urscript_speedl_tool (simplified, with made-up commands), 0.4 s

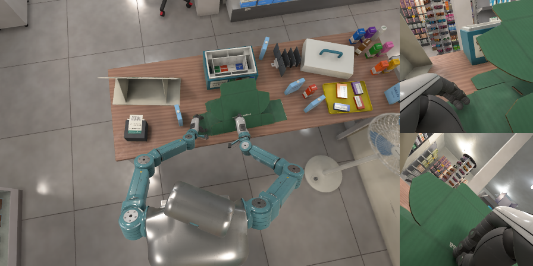R 221 1434 531, -6 79 61, -7 -61 79, 0, tips 13 43 122, 23 45 124, 4 49 124. L 26 1482 511, 49 84 22, 27 10 -96, 60, tips 23 -13 124, 21 -89 126, 6 -89 124. Base. Camera 2278, 0 96 30, 100 0 0

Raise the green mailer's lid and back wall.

right: speedl(in_tool([0.000, 0.000, 0.025, 0.03, -0.01, -0.01]), a=5)
right: rq_move(255)
right: set_thumb([0.003, 0.014, -0.008])
right: set_index([0.000, -0.010, -0.005])
right: set_middle([0.001, -0.006, -0.005])
left: speedl(in_tool([-0.001, -0.001, 0.000, 0.00, 0.00, 0.00]), a=5)
left: rq_move(73)
left: set_thumb([0.000, 0.000, 0.000])
left: set_index([0.000, 0.000, 0.000])
left: set_middle([0.000, 0.000, 0.000])
set_base([0.000, 0.000, 0.000])
